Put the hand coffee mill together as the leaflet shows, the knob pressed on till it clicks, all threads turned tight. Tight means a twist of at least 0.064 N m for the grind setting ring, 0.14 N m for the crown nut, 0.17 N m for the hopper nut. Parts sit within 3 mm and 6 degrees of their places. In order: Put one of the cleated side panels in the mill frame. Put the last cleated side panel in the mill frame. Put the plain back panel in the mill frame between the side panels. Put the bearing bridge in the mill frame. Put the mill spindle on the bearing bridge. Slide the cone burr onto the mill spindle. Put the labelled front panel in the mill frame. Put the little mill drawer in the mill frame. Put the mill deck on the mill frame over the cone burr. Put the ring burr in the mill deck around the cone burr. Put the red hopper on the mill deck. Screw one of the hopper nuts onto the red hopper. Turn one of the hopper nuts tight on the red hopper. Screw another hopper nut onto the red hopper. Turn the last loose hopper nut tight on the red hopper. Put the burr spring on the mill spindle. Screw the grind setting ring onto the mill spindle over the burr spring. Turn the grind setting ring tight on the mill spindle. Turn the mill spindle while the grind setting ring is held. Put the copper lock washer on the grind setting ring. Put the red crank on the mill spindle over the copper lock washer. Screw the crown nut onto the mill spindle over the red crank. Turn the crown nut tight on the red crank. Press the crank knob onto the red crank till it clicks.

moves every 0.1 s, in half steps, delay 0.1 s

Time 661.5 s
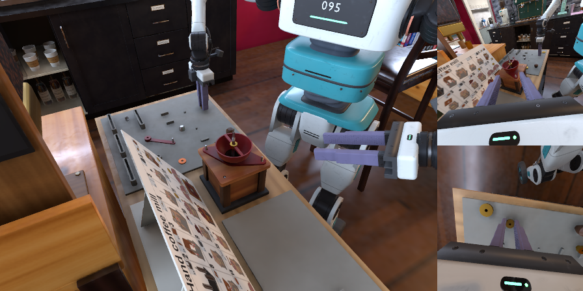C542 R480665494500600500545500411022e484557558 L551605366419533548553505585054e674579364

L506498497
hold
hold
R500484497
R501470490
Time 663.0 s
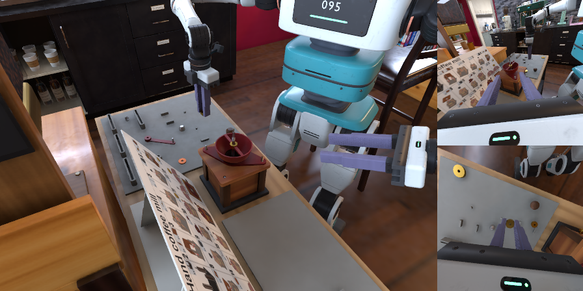C542 R483645455500600501563501422022e464567526 L553605364418529549552501586054e675579364

R507462403497484500500
R507464403500484500500
R507464403500484500500
R507464403497486500500
R507462403497486500500
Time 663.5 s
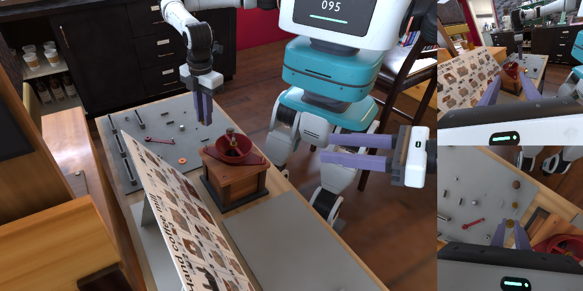C542 R485635428500600501574500433022e460567498 L553605364418529549552501586054e675579364

R507464406499484501500
R506470411499486501500
R505480423499488501500
R503498449497492500500
R502512474497496500500
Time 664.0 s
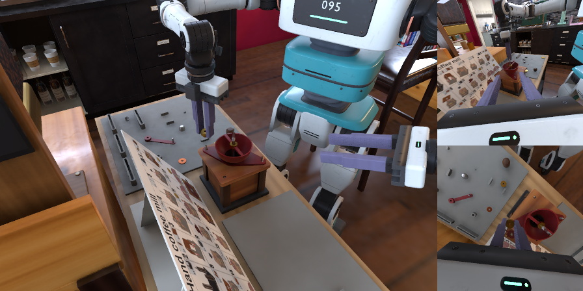C542 R487626403500600501582500443022e465564474 L553605364418529549552501586054e675579364

R500512492
hold
hold
hold
R500510500
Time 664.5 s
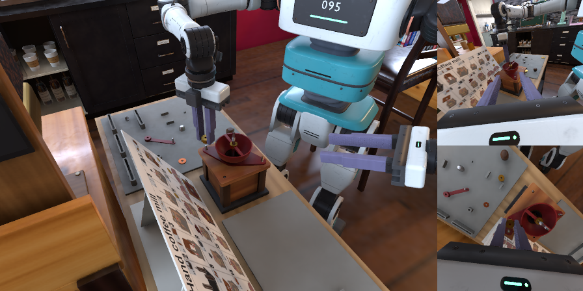C542 R487628400500600499583500445022e466565472 L553605364418529549552501585054e675579364

R499518499
R499520499
R500516500
R500516500
R500514500501500501500
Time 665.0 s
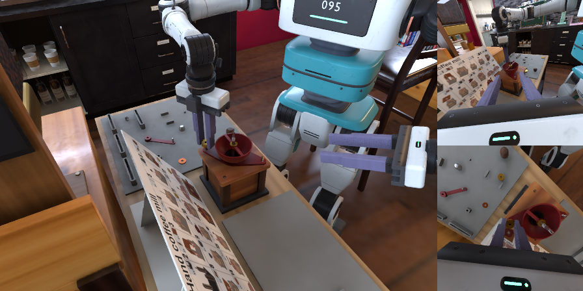C542 R487632400500600499583500445022e466567472 L553605364418529549552501585054e675579364

R500508500
hold
hold
R500504500500544500500
R500504500500588500500e500498500
R500504500500602500500
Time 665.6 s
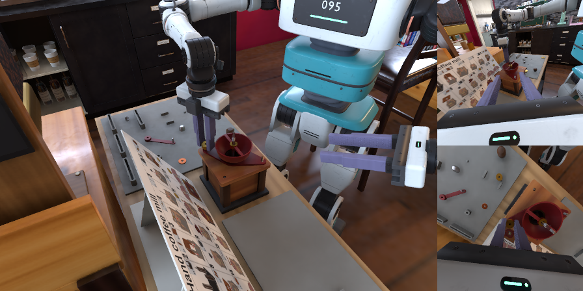C542 R487634399500600500575500434022e466568472 L553605364418529549552501585054e675579364

R500504500500604500500
R501504501500604500500
R501504501500604500500
R501504501500604500500
R501504501500604500500
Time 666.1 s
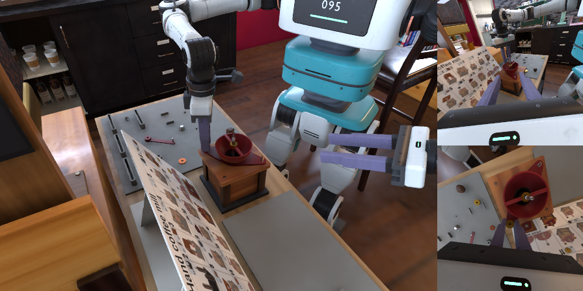C542 R487634399500600500487500401022e466568471 L553605364418529549552501585054e675579364

R501504501500604500500
R501504501500604500500
R501504501500604500500
R501504501500604500500
R501504501500604500500
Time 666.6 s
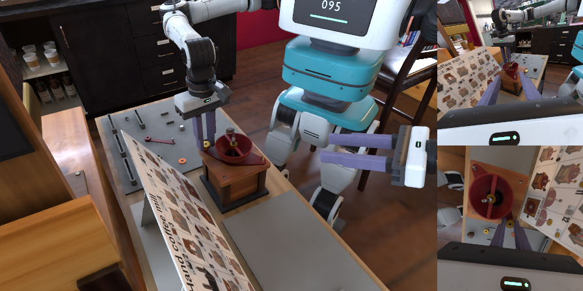C542 R487634399500600500410500456022e466570471 L553605364418529549552501585054e675579364

R501504501500604500500
R501504501500604500500e500502500
R501504501500606500500
R501504501500606500500
R501504501500604500500
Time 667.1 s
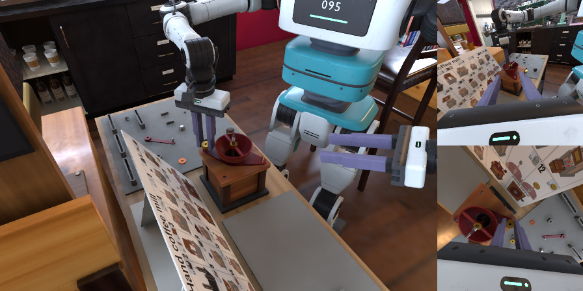C542 R487634399500600500414500551022e466571471 L553605364418529549552501585054e675579364

R501504501500604500500
R501504501500604500500
R501504501500604500500
R501504501501604501500
R501504501501604501500
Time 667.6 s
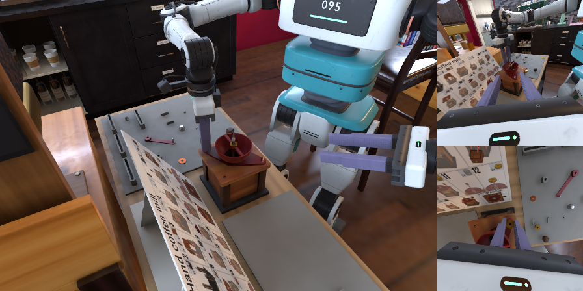C542 R486634399500600500495500600022e467573472 L553605364418529549552501585054e675579364

R501504501500604500500
R501504501500604500500
R501504501500598500500
R501504501500560500500
R501504501500520500500
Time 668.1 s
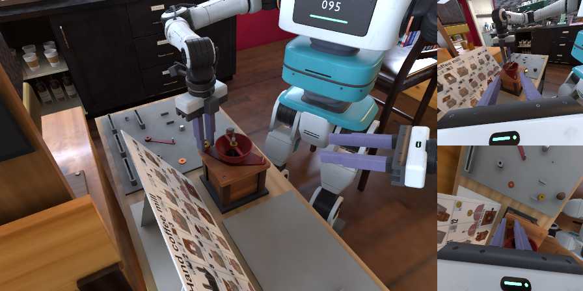C542 R486634399500600500579500561022e467575472 L553605364418529549552501585054e675579364

R501504501500504500500
hold
R501504501500500500510
R501504501500500500506
hold
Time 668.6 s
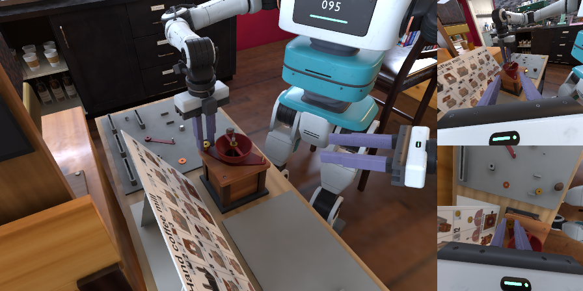C542 R487634399500600500584500554026e467575471 L553605364418529549552501585054e675579364

hold
R499498499500494500500
R499498499500458500500
R500498500500418500500
R501498501500400500500e497486500
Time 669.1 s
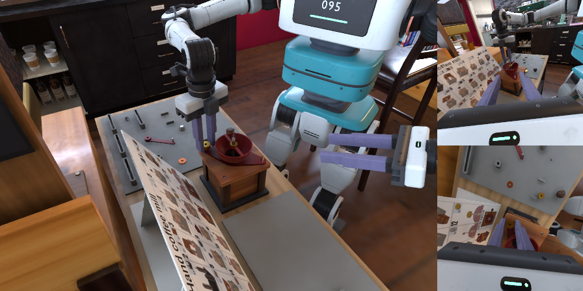C542 R487634399500600500570500571028e467575471 L553605364418529549552501585054e675579364

R500498500500398500500
R499500499500398500500
R500500500500398500500
R500500500500398500500
R500500500500398500500
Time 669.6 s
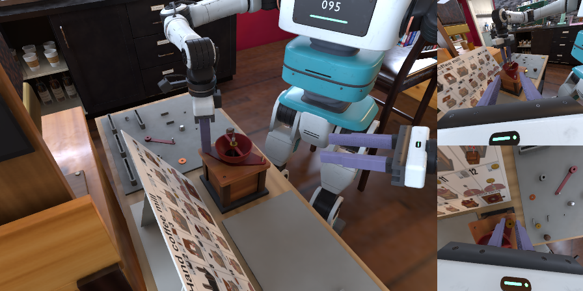C542 R487634399500600500480500598028e467573471 L553605364418529549552501585054e675579364

R500500500500398500500
R500500500500398500500
R500500500500398500500
R500500500500398500500
R500500500500396500500
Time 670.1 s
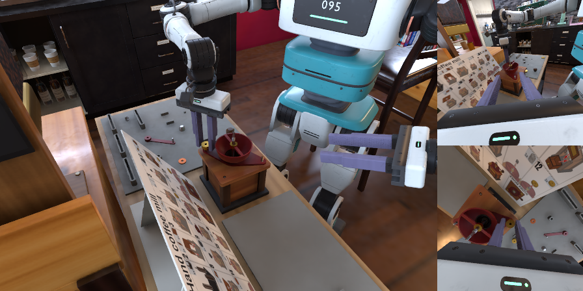C542 R487634399500600500408500538028e466571472 L553605364418529549552501585054e675579364

R500500500500396500500
R500500500501398499500
R500500500501398499500
R500500500500398500500
R500500500500398500500
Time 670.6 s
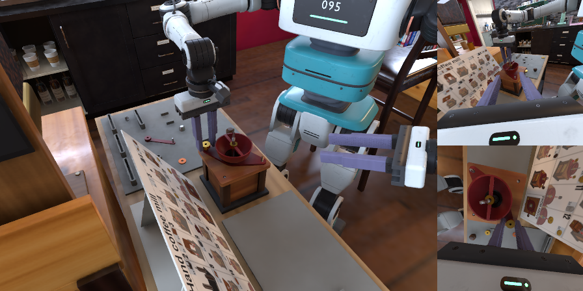C542 R487634399500600500417500444028e466570471 L553605364418529549552501585054e675579364

R500500500500398500500
R500500500500398500500
R500500500500398500500
R500500500500398500500
R500500500500398500500
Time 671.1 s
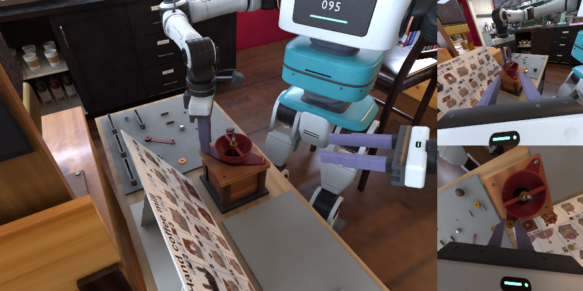C542 R487634399500600500500500400028e466569472 L553605364418529549552501585054e675579364

R500500500501398499500
R500500500501398499500
R500500500500398500500
R500500500500398500500
R500500500500404500500
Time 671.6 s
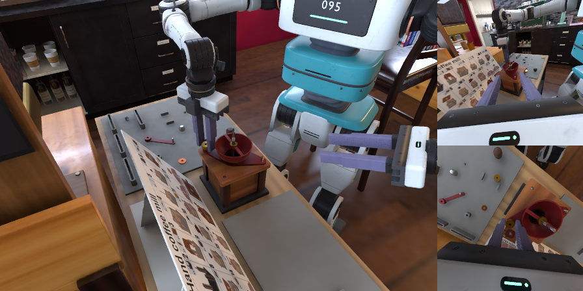C542 R487634400500600500583500445028e466568472 L553605364418529549552501585054e675579364

R500500500500440500500
hold
hold
R500500500499500501489
hold
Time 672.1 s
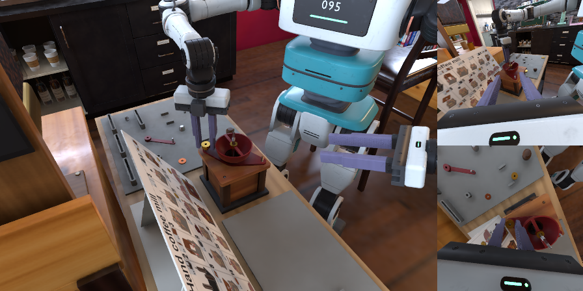C542 R487634400500600500598500478028e466568472 L553605364418529549552501585054e675579364

hold
hold
hold
hold
R500500500501508499494
R500500500501544499500e501496496
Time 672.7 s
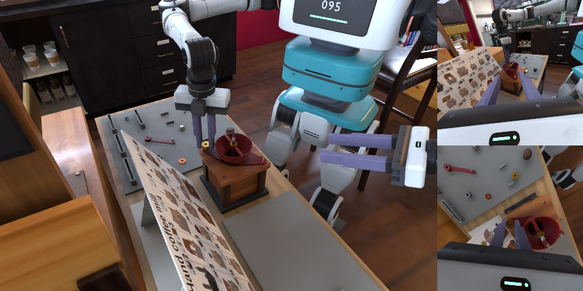C542 R487634400500600500598500478022e466568472 L553605364418529549552501585054e675579364

R500500500500582500500
R500500500500600500500
R500500500500604500500
R500500500500602500500
R500500500500602500500
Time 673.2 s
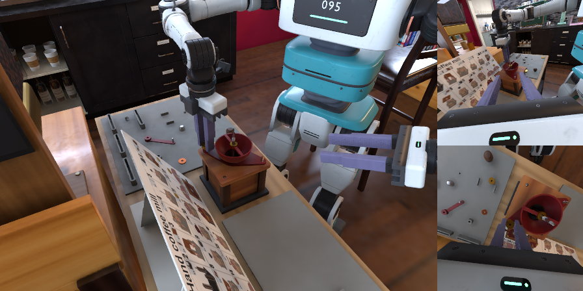C542 R487634400500600500558500419022e466568472 L553605364418529549552501585054e675579364

R500500500500604500500
R500500500500604500500
R499500501500602500500
R499500501500602500500
R499500501500604500500
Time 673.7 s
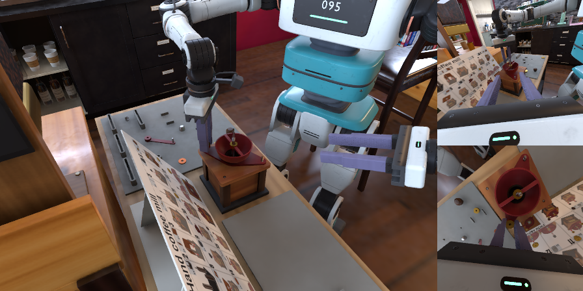C542 R487634399500600500465500406022e466569472 L553605364418529549552501585054e675579364

R499500501500604500500e500500500
R500500503500602500500
R500500503500602500500
R500500503501602501500
R500500503501604501500
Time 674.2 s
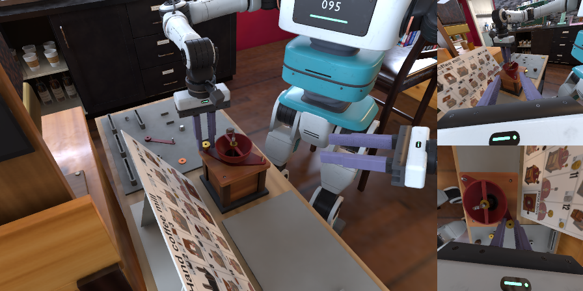C542 R487634399500600500403500478022e466570472 L553605364418529549552501585054e675579364

R500500503500604500500
R500500503500602500500
R502500504500602500500
R503500503500602500500
R503500503500602500500e501500496
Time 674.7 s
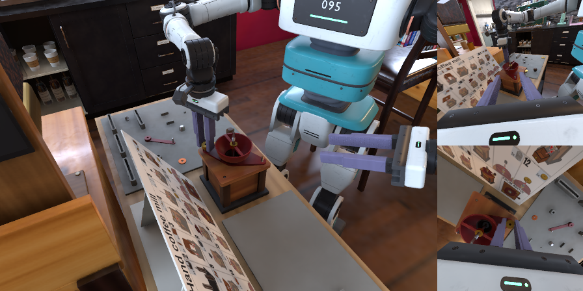C542 R486634399500600500428500569022e466572472 L553605364418529549552501585054e675579364

R503500503501604499500
R503500503501604499500
R503500503500602500500
R501500501500602500500
R503500500501602499500
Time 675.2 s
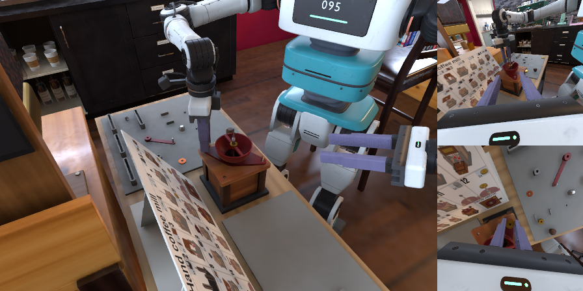C542 R486634399499600500518500598022e467573472 L553605364418529549552501585054e675579364

R503500500500602500500
R503500500500596500500
R503500500500560500500
hold
hold
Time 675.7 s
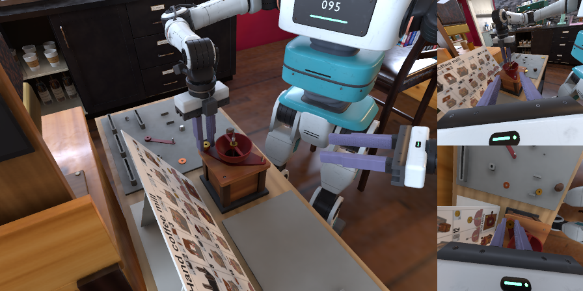C542 R486634400499600500585500552022e467575471 L553605364418529549552501585054e675579364

R503500500499500499500
hold
hold
R503500500500498500510
R503500500500498500506
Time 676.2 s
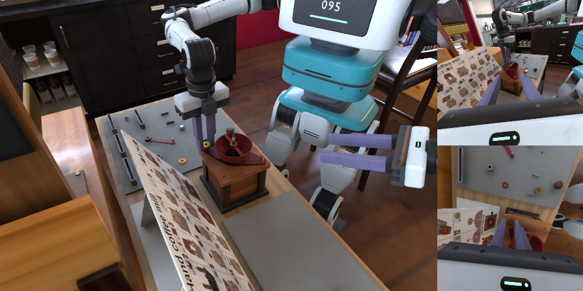C542 R486634400500600500586500551022e467575472 L553605364418529549552501585054e675579364

hold
R500500500
R499500499500492500500
R499500499500456500500
R500500500500418500500
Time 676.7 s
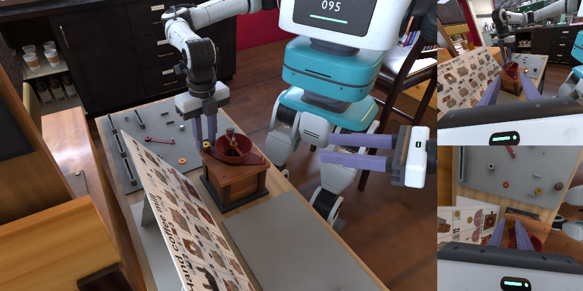C542 R487634399500600500582500557028e467575471 L553605364418529549552501585054e675579364

R499500501500402500500
R500500500500398500500
R500500500500398500500
R500498500500398500500
R500498500500398500500
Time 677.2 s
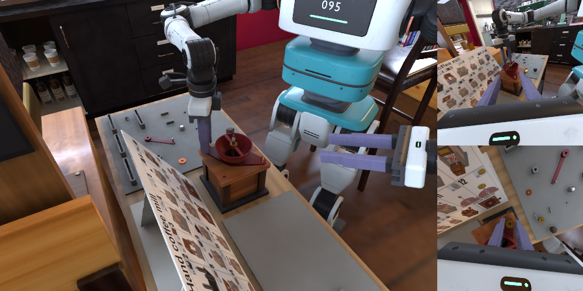C542 R487634400500600500502500600028e467573472 L553605364418529549552501585054e675579364

R500500500500398500500
R500502500500398500500
R500500500500398500500
R500500500500398500500
R499500499500398500500
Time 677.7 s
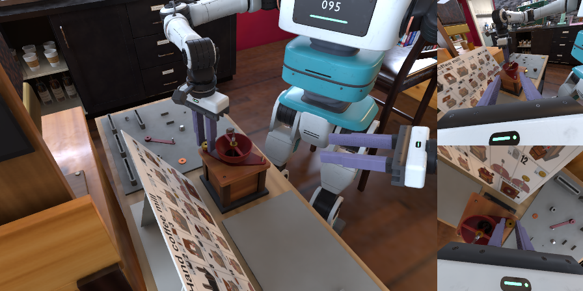C542 R487634400500600500418500558028e466572472 L553605364418529549552501585054e675579364

R499500499500398500500
R500500500500396500500
R501500501500396500500
R500500500501398499500
R500500500501398499500
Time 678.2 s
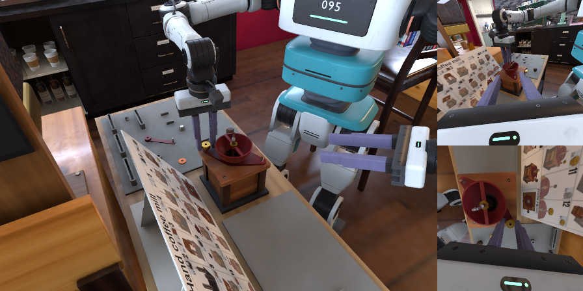C542 R487634400500600500407500463028e466570472 L553605364418529549552501585054e675579364

R500500500500398500500
R500500500500398500500
R500500500500398500500
R500500500500398500500e499490501
R500500500500398500500
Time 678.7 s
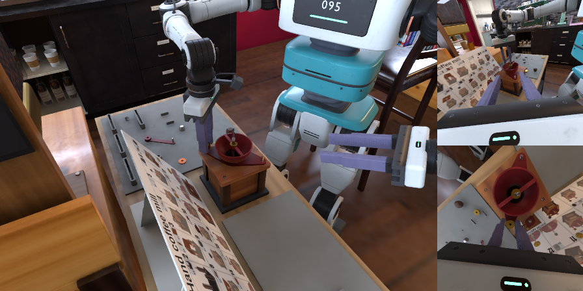C542 R487634399500600500478500402028e466569472 L553605364418529549552501585054e675579364

R500500500500398500500
R500500500500398500500
R500498500500398500500
R500498500500398500500
R500500500500398500500
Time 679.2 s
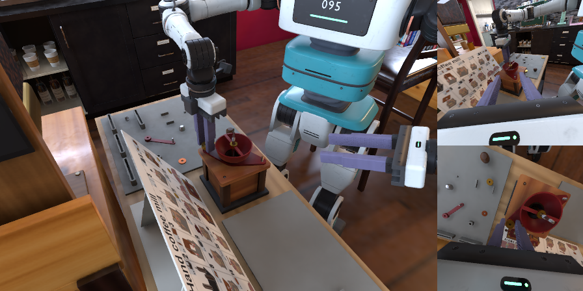C542 R487634399500600500569500428028e466568472 L553605364418529549552501585054e675579364

R500500500500404500500
R500500500500440500500
hold
hold
R500500500501500501489
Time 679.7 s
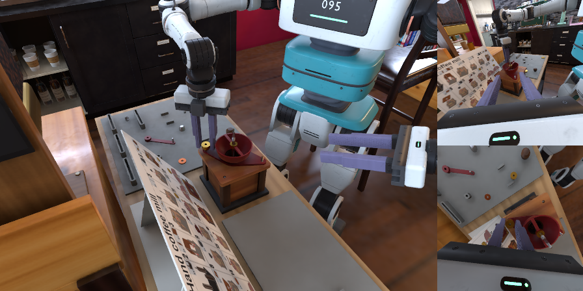C542 R487634400500600500597500476028e466567472 L553605364418529549552501585054e675579364

hold
hold
hold
R500500500499508499500
R500500500499544499500
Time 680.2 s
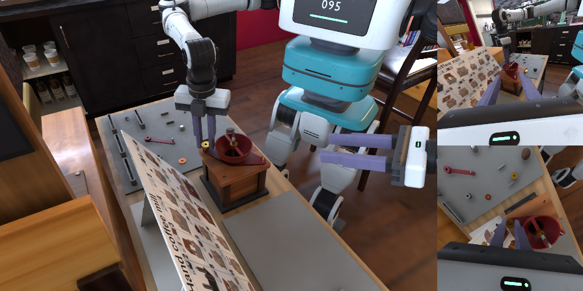C542 R487634400500600500597501475022e466567471 L553605364418529549552501585054e675579364

R500502500500582500494
R500500500500600500500
R500500500500602500500
R500500500500602500500
R500500500500602500500
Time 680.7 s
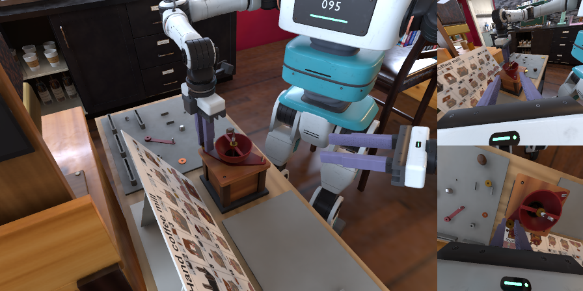C542 R487634399500600500549500413022e466568472 L553605364418529549552501585054e675579364

R500500500500602500500e500500500
R500500500500602500500
R500500500500602500500
R500500500500602500500
R501502501500602500500
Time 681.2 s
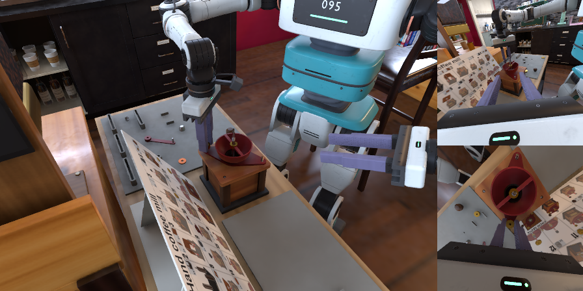C542 R487634399500600500455500411022e466569471 L553605364418529549552501585054e675579364

R500502503500602500500
R500500503500602500500
R500500503500602500500
R501500501500602500500
R501502501500602500500e499496501
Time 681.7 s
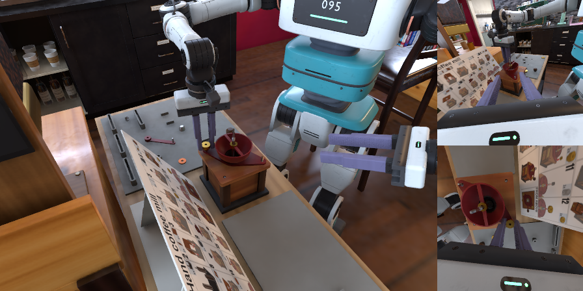C542 R487634399500600500401500488022e466570472 L553605364418529549552501585054e675579364

R501502501500602500500
R501502501501602501500
R501502501501602501500
R501500501500602500500
R501500501500602500500
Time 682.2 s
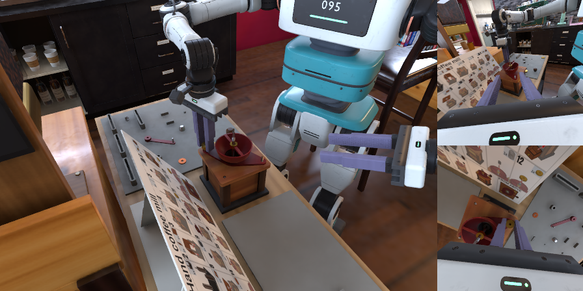C542 R486634399500600500435500576022e466571472 L553605364418529549552501585054e675579364

R501500501500602500500
R501500501500602500500
R501500501500602500500
R501500501500602500500
R501500501500602500500
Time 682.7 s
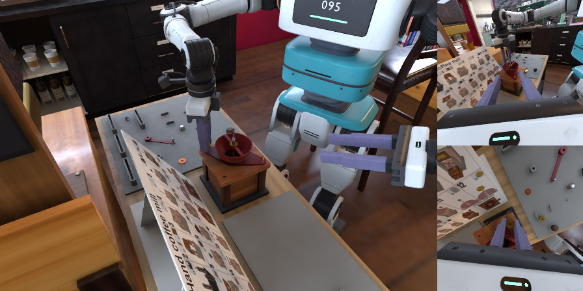C542 R486634399500600500527500596022e467573472 L553605364418529549552501585054e675579364

R501502501500602500500
R501502501500594500500
R501500501500558500500
R501500501500520500500
hold
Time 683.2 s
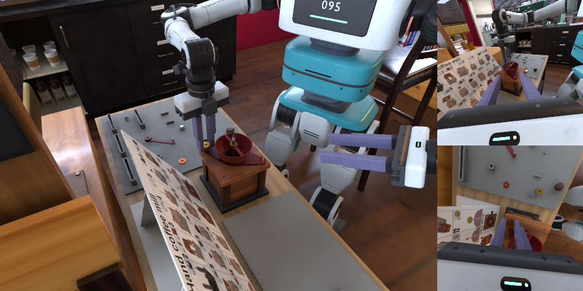C542 R486634399500600500585500553022e467575472 L553605364418529549552501585054e675579364

hold
R501500501500500500510
R501500501500500500506
hold
hold
hold
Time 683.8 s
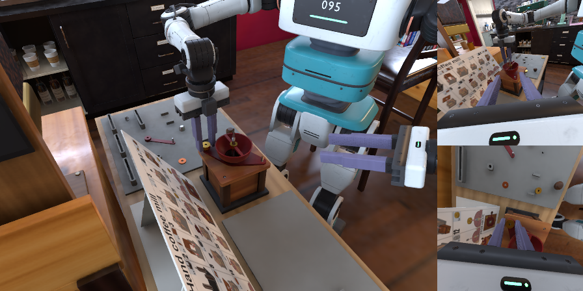C542 R487634400500600500586500552032e467575472 L553605364418529549552501585054e675579364

R499500499
R499500499500476500500
R500500500500434500500
R500500500500406500500
R499500499500398500500
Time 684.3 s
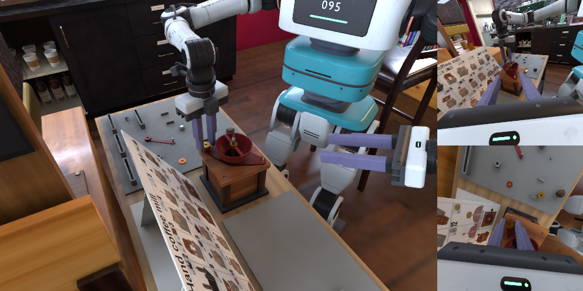C542 R487634400500600500571500570028e467574472 L553605364418529549552501585054e675579364

R499500499500398500500
R501500499500398500500
R501500501500398500500
R500500500500398500500
R500500500500398500500
